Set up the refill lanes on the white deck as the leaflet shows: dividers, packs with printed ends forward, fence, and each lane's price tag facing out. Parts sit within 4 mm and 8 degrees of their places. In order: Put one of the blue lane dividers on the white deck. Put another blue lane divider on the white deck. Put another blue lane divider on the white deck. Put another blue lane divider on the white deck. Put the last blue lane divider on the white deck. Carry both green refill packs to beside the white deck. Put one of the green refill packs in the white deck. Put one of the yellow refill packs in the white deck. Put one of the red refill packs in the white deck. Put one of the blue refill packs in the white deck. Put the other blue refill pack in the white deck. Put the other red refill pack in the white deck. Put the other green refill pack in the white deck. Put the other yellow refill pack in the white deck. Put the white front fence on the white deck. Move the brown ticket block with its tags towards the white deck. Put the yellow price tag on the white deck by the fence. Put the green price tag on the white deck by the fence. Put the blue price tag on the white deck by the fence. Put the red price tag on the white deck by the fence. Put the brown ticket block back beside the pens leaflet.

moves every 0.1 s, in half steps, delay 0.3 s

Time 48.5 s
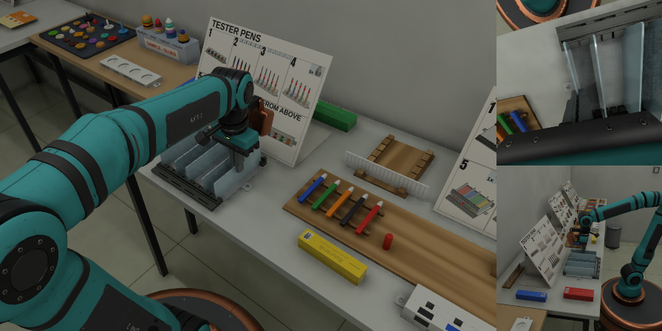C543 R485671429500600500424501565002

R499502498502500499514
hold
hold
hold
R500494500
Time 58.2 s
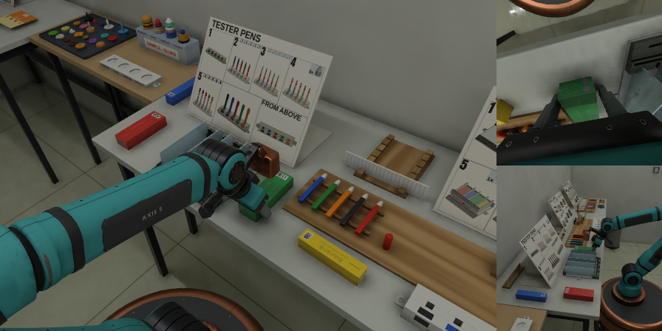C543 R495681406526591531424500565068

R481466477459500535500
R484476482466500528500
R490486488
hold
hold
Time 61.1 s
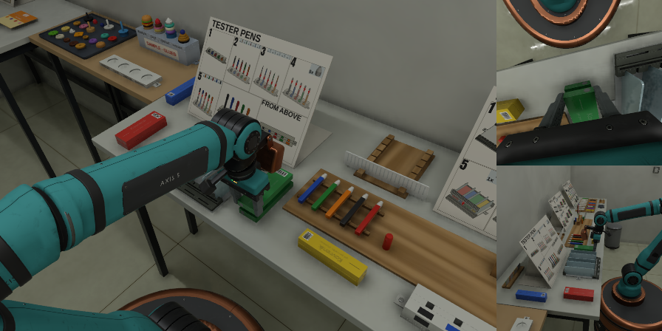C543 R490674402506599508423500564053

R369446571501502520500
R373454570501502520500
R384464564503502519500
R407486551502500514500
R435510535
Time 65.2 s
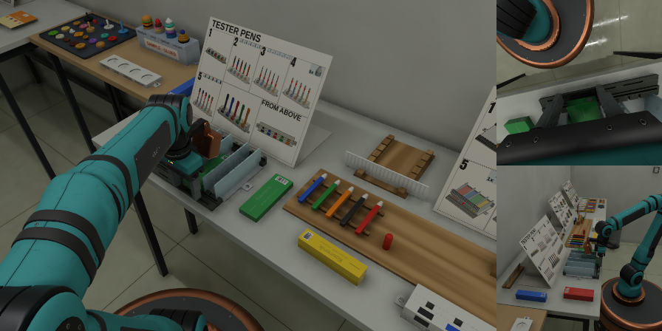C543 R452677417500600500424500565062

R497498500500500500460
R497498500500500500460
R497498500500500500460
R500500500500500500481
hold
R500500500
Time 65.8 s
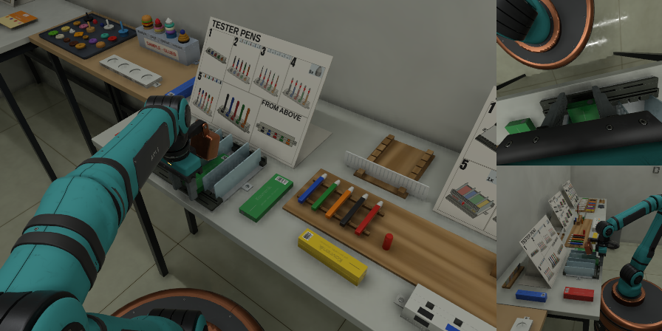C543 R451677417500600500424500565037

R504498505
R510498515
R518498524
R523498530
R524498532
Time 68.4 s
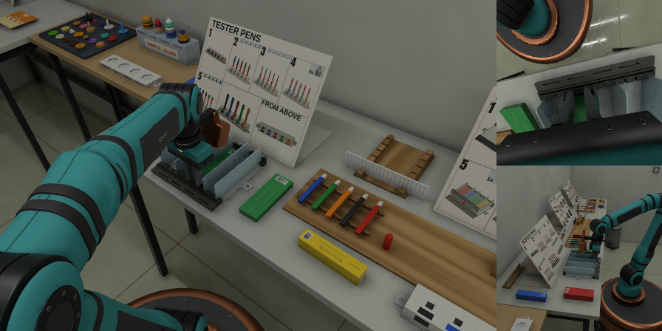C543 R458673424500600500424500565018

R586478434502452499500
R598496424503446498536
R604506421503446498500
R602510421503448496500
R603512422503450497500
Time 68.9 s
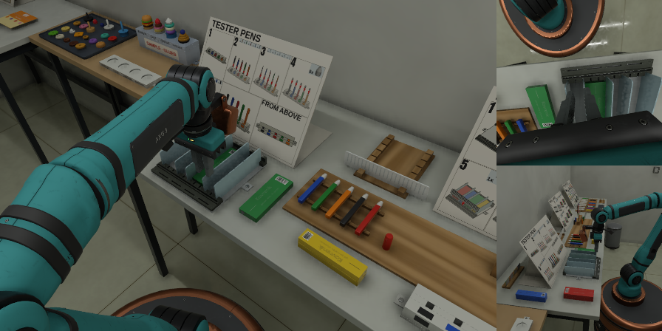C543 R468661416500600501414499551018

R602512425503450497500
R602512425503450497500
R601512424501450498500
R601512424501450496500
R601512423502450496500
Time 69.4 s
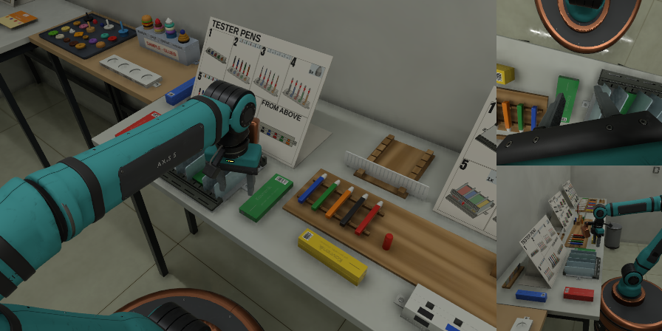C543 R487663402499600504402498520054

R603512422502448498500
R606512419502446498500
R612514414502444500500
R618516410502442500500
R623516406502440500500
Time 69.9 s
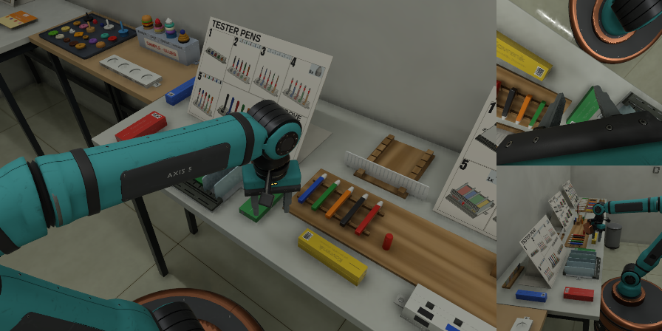C543 R506665388499600507401499487054

R626516404502438501500
R626514403502438501500
R622516405500440500500
R608512416501448498500
R585512431500458500500
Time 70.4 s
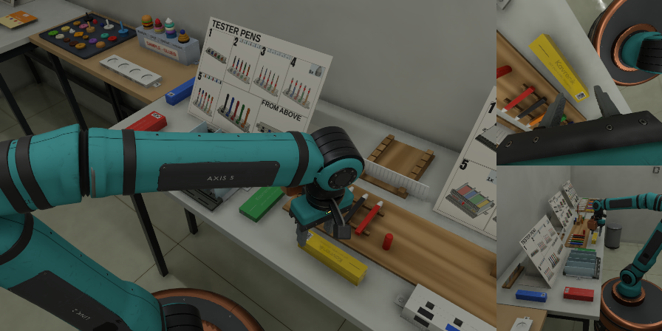C543 R528668372495600508413500451054

R556506453500472500500
hold
hold
R503500497
hold
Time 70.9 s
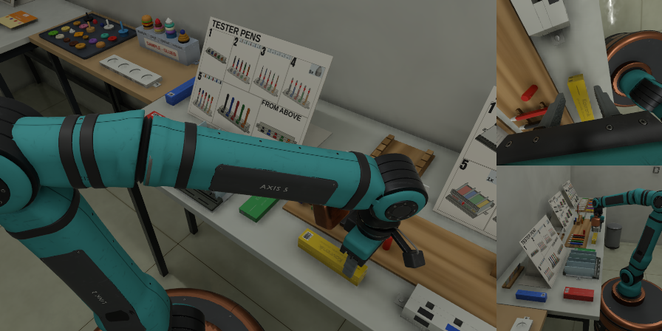C543 R546670358492599508431500428054

hold
hold
R500514500
R500530500
R500542500
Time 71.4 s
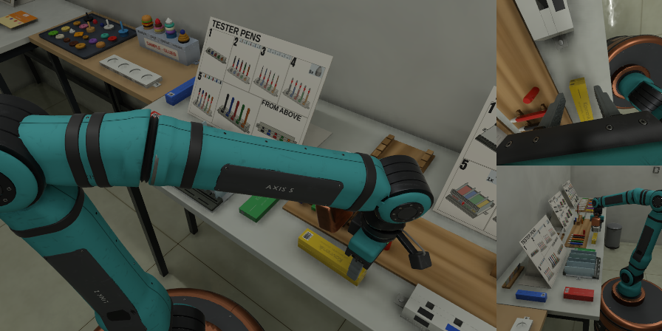C543 R547670357492599507432500427054

R500544500
R500530500
R499518501501498499460
R499506501501498499460
R497500500500500500460
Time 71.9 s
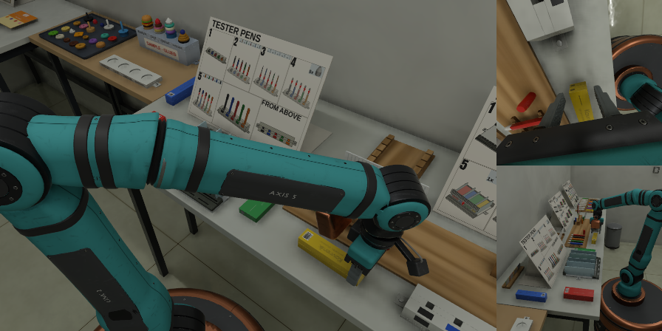C543 R547676357492599507432500427054

R499498499500500500466
R497496500
R494484503
R484472509500504500500
R462466524497518500500
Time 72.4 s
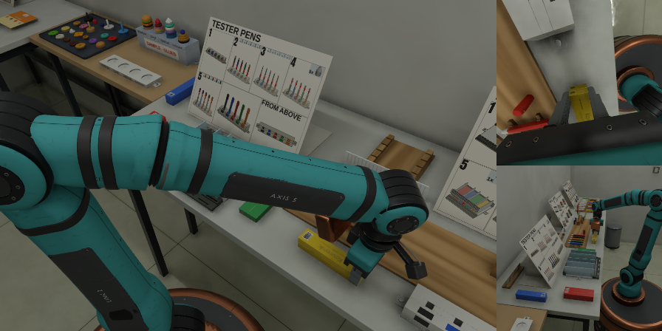C543 R547678357492599507432500426033

R437468541496534501500
R409470559494550506500
R390472572494560506500
R379472579494564508500
R373474582494566505500
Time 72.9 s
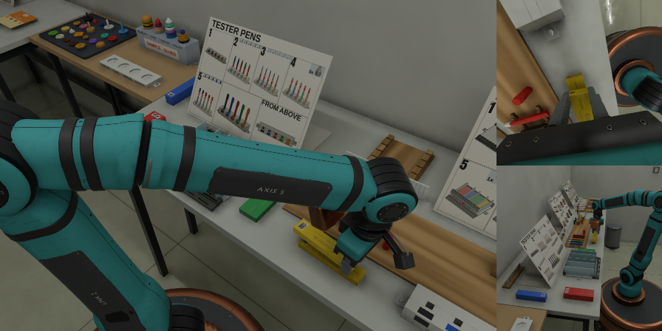C543 R541674361493600506426499433033

R373472583493566508500
R374472584495566506500
R373472583496566509500
R373472583497568510500
R371474582498568510500
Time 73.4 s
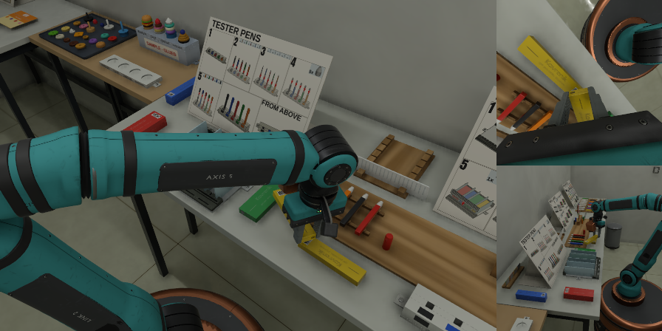C543 R519669376492600504405493469033

R371474584499568510500
R374474583502566512500
R374474583503564512500
R378474582502564512500
R380474581501562512500
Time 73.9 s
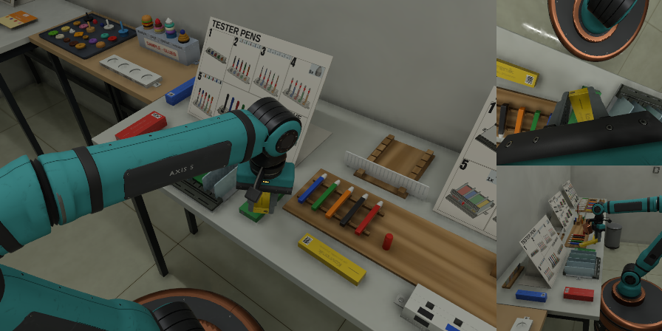C543 R496664392489599505401489513033

R387476578502560512500
R394478571500558511500
R414490556500546509500
R438504540502532506500
R464512525
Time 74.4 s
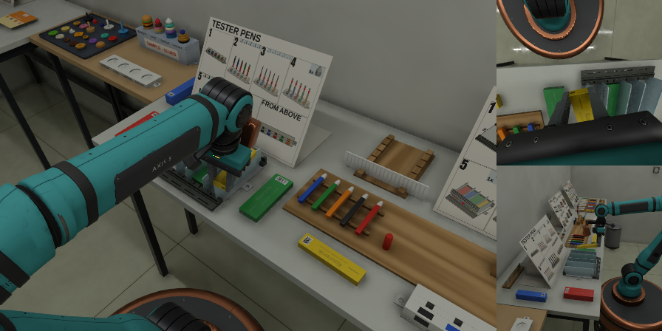C543 R474659407486599511415483550033

hold
hold
hold
hold
R500510500
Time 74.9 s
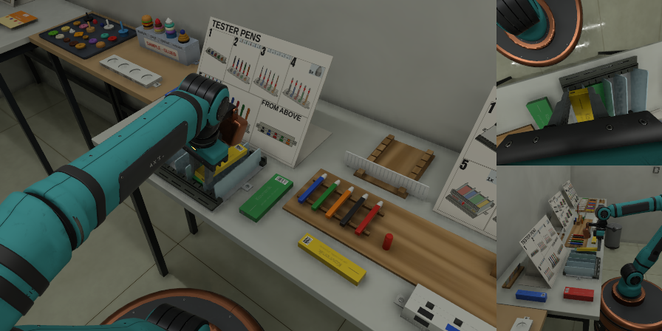C543 R464660413485598513426480564033

R500518500
R503520497
R505516496500500497500
R505516496492500488500
R500520497484498479500
R497528500479496473500
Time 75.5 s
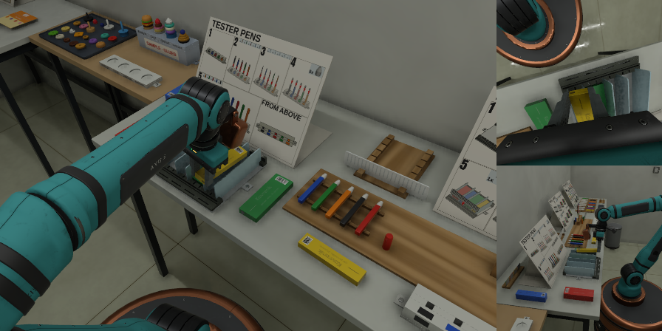C543 R464662413485598513426480564033

R497536503479496473500
R497548503484498482500
R498556501
R499554498
R499544498
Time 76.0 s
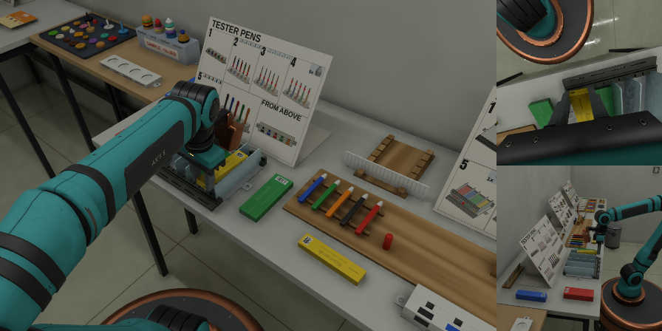C543 R465667413496600505424494565033

R499528498
R498514501
hold
hold
hold
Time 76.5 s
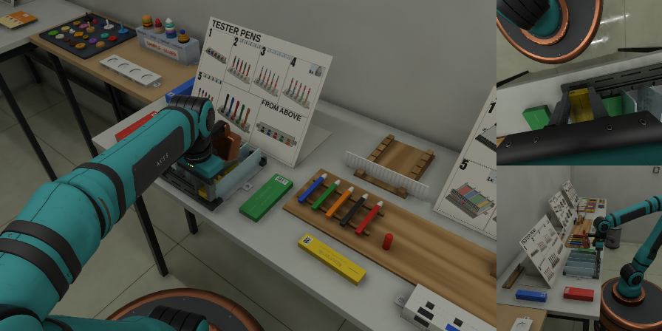C543 R465676413501600501424500565033

hold
R499500498500500500514
R499500498500500500509
hold
hold
R495498494
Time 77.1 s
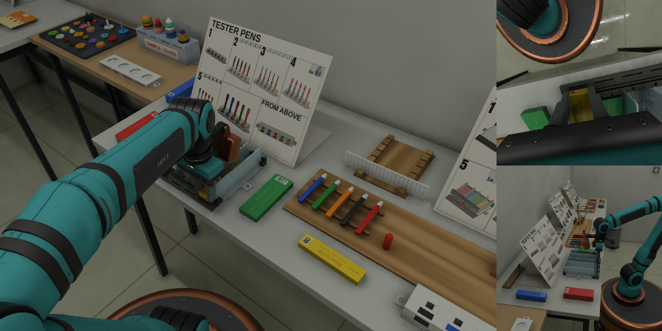C543 R465677413501600501424500565040

R488500486
R481500477
R477502473
R478500477
hold
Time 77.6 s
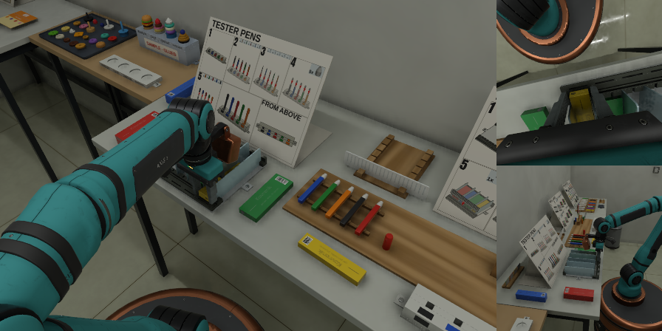C543 R464677412501600501424500565042

hold
hold
hold
R499498498500500500460
R500498500500500500460
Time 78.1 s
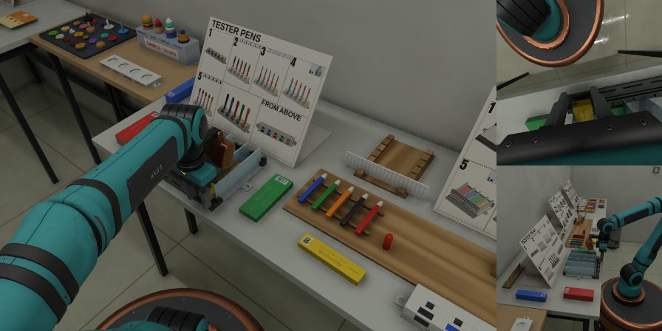C543 R461677409501600501424500565042

R500500500500500500463
hold
hold
hold
R502498506
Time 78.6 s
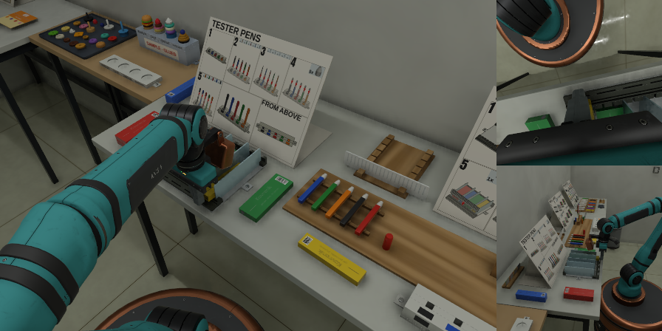C543 R461677409500600501424500565000

R510498515
R518498524
R525498529
R527498532
R526498531
R522500526
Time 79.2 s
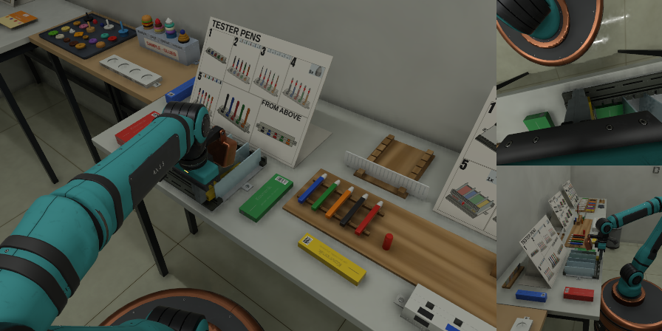C543 R463677411500600501424500565000

hold
hold
hold
hold
R493476495
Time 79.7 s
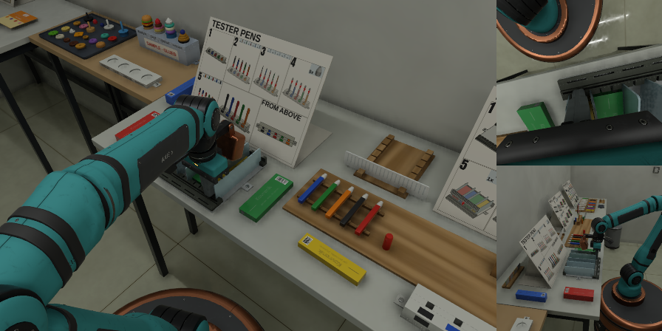C543 R467677416500600501424500565000

R489450491500500497500
R489416491506498495500
R493394495509498492540
R500394503512498490540
R502410509511500491540
R502442509508500494540
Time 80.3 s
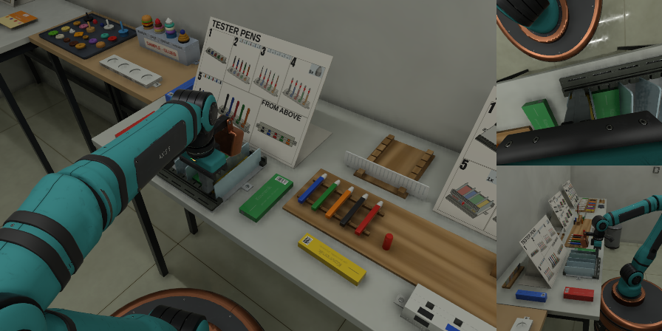C543 R466672415501600501424500565000

R499470506505500496528
hold
R500496500
hold
hold
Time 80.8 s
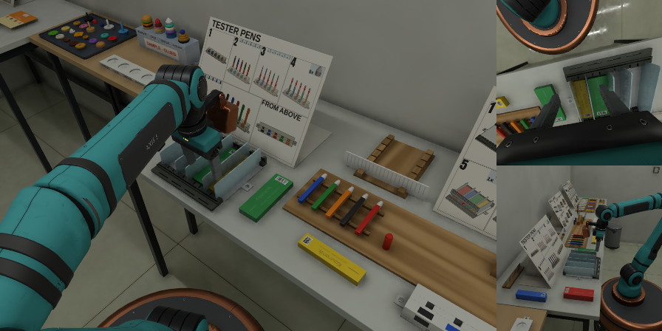C543 R466657416506599508423500564074

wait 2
B499502500
B497509500
B493520500
B489531500
B485541500
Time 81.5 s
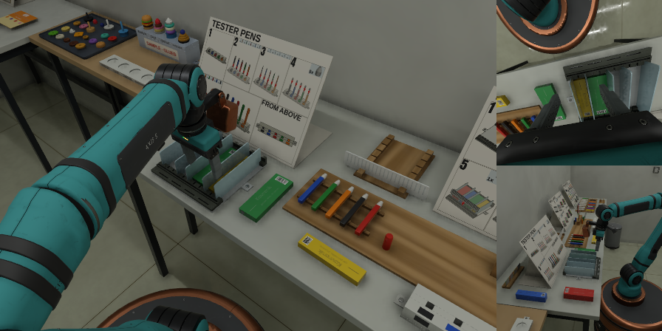C543 R466656416507599508423500564074

B482549500
B479557501
B477563501
B475567501
B475569500
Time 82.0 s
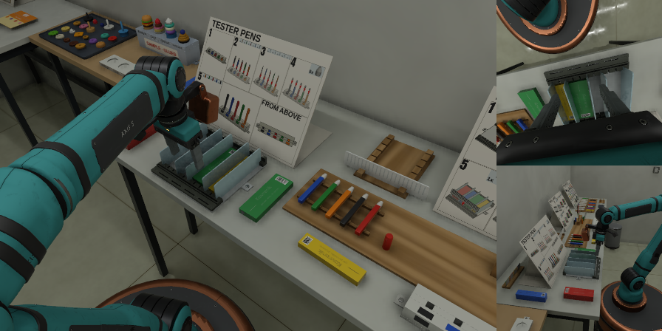C543 R453656426507599508423500564074

B475569500
B476568500
B476564501
B478559501
B481552500
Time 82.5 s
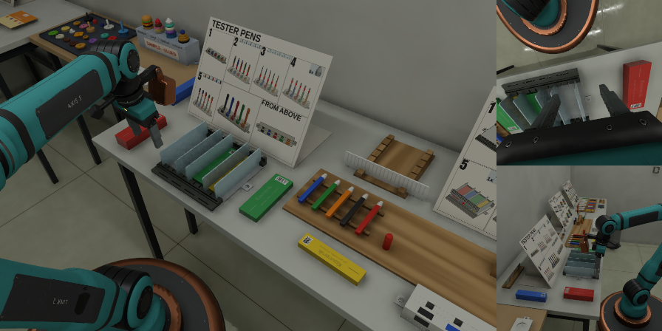C543 R425656447507599508423500564074

B484544500
B488535500
B491524500
B495513500
hold
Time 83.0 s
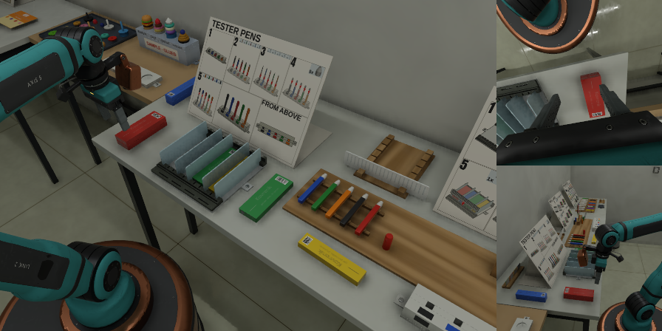C543 R401657465507599508423500564074

hold
hold
hold
R498502501
R503514503
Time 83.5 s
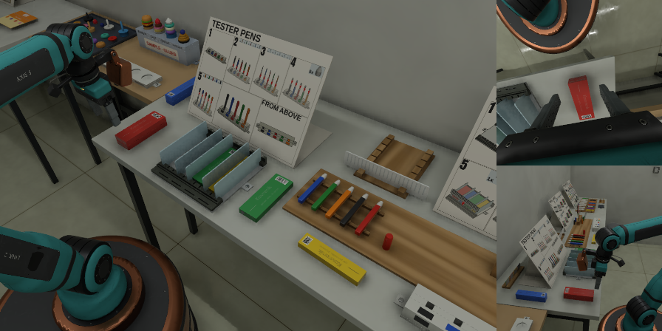C543 R395656469507599508423500564074

R508532506
R515552511
R517568514
R517566514
R513556513
R508534506
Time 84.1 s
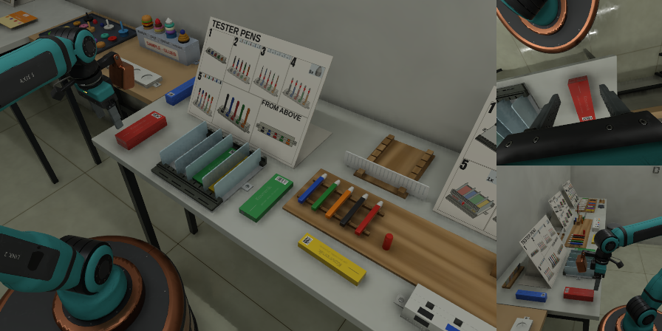C543 R396660469507599508423500564074

hold
R500506500
hold
hold
hold
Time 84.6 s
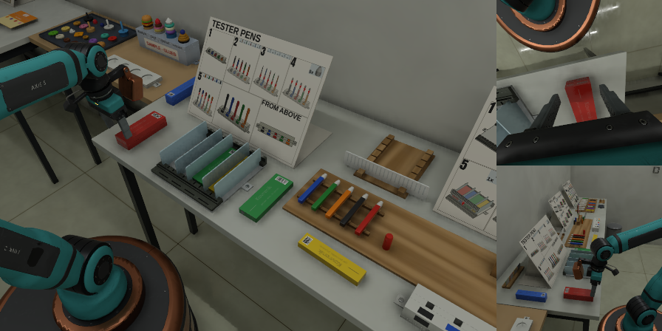C543 R399670472507599508423500564074

R500514500
R500530500
R502542499
R500544500
R502532499
R500518500
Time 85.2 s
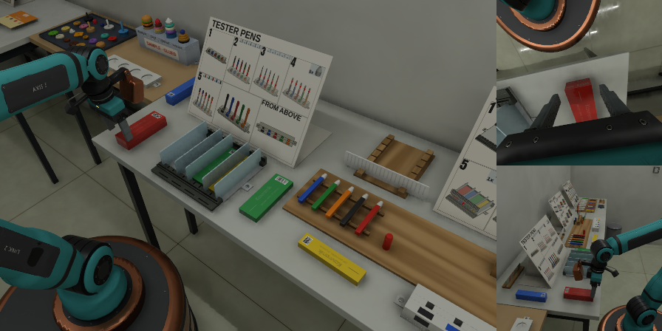C543 R399673472507599508423500564074

hold
hold
hold
R499500498500502500460
R499500498500502500460
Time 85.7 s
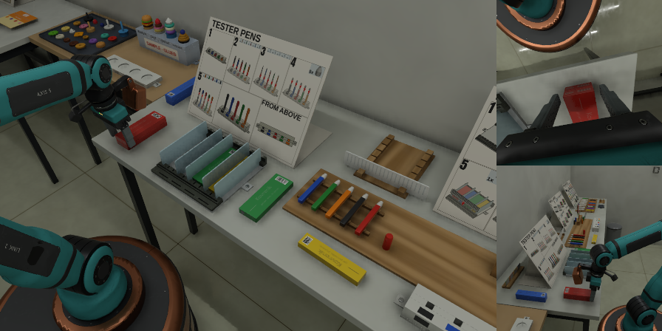C543 R399678472507599508423500564074

R499500498500500500460
R499498498500500500490
R500490497500500500490
R506476492500500500490
R522462479497500500500
R544456459495500497500
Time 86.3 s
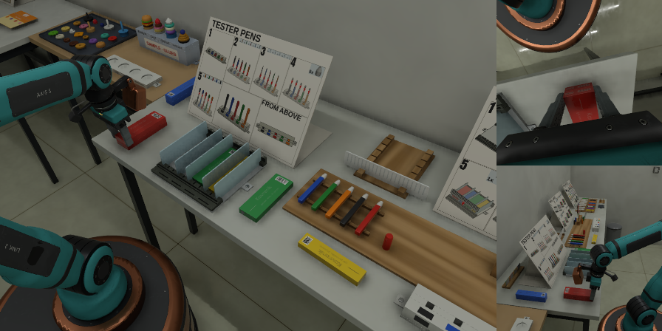C543 R399678471507599508423500564053

R567454439492500496500
R584454423489500496500
R593454412487500497500
R598452408486500496500
R601452406486500496500
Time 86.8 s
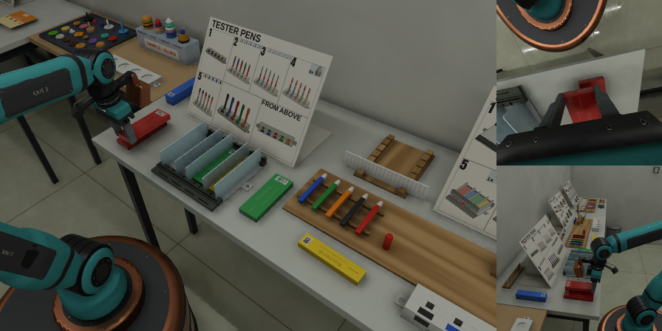C543 R406671465507600506423502564053

R601452406485500494500
R598454408486500496500
R590458415488500495500
R573472429489500496500
R552492450492500496500
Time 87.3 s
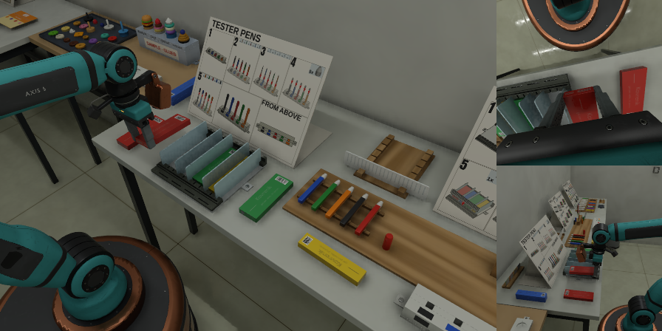C543 R424663449508600498423507564053

R531506469
hold
hold
hold
hold
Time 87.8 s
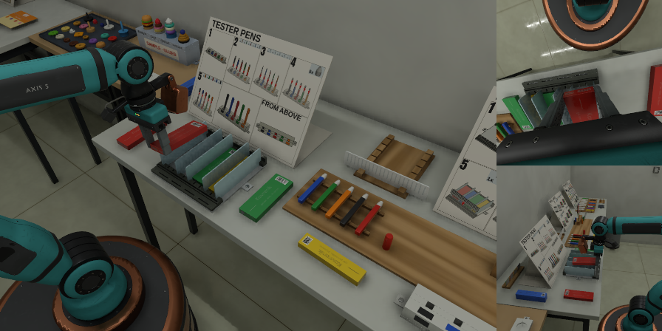C543 R436660437510599493423512563053

R500506500
R500514500
R498518501
R495516504
R495518504508500506500
R497524503513500513500
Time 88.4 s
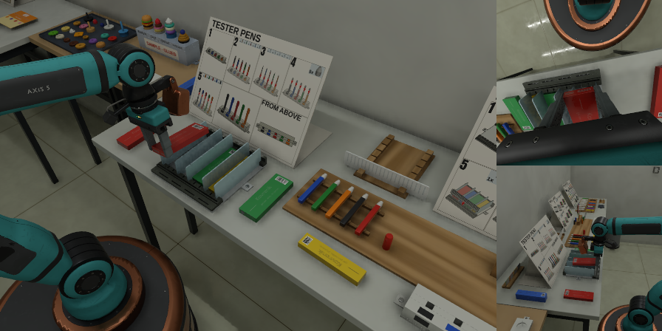C543 R436661437510599492423513563053

R499534498515502516500
R500544497514502514500
R500550497
R500552500
R499548498
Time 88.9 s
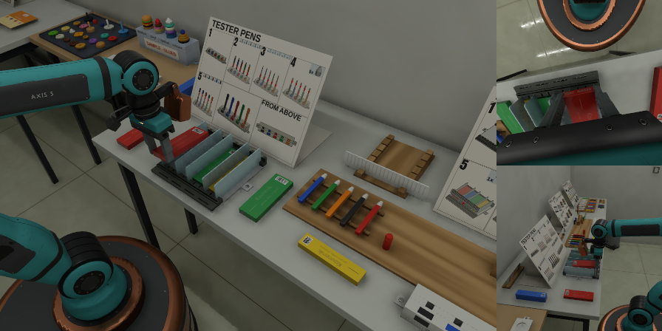C543 R436666437505600497423506563053

R500538500501500502500
R499526498
hold
hold
hold
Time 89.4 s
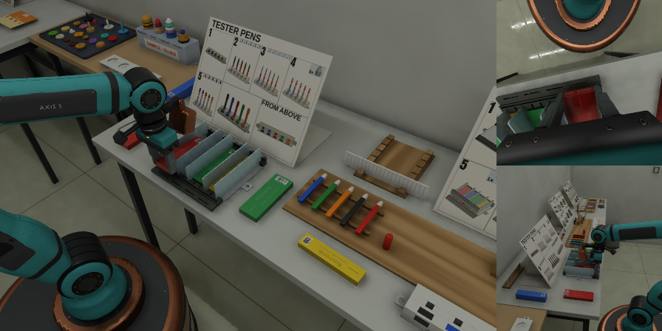C543 R436675437501600500423501564053

hold
R500498500500500500515
R500498500500500500509
hold
hold
R496498498
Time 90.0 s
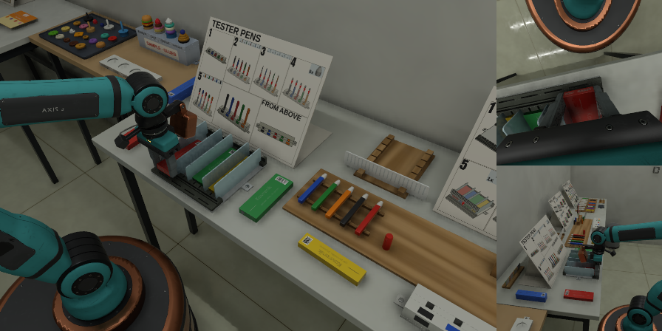C543 R436677437500600501423500564056

R489500491
R482500481
R478500474
R477500472
R483500480
R490500488
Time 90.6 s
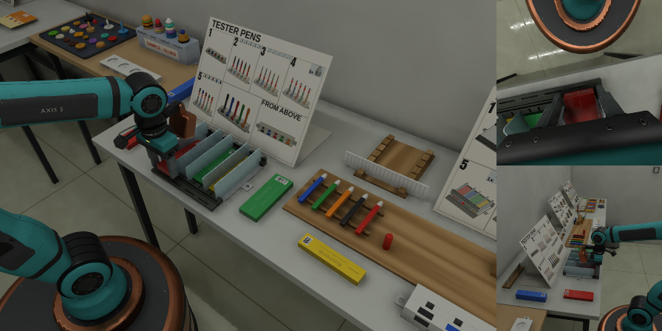C543 R435677436500600501423500564062

hold
hold
R499500498500500500460
R500498500500500500460
R500498500500500500461
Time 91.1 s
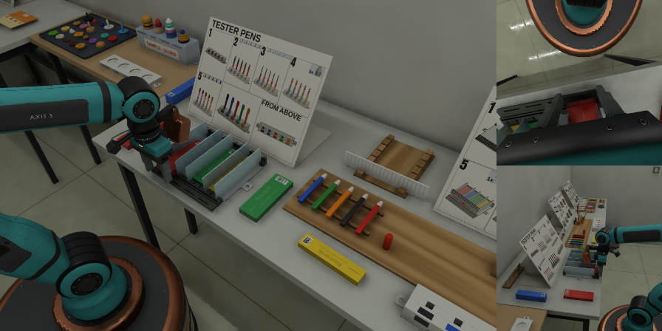C543 R432677433500600501423500564062

R500498500
hold
hold
hold
R508498509
